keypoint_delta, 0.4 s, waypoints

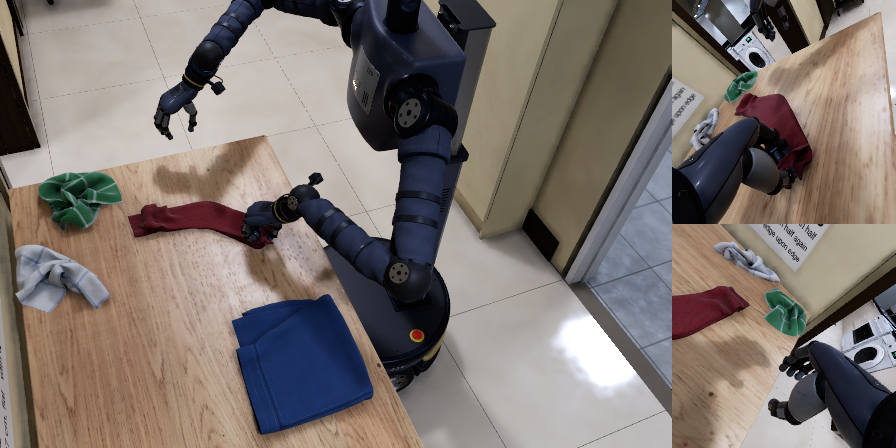R -344 1151 1352, 0 100 0, -87 0 -50, 44, tips 15 17 124, 21 76 126, 4 76 125, -12 77 122, -27 79 109. L -103 1230 1072, -6 100 2, 90 6 -44, 16, tips 15 -28 124, 21 -60 125, 4 -59 125, -12 -58 122, -28 -60 109. Base. Camera 2046, 5 74 67, 100 -6 0

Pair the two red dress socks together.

R517502554495500500505500501t500500500i500500500m500500500r500499500l500500500 L495503502487498506515500492t500491500i500506500m500508500r500508500l500509500 B500500500
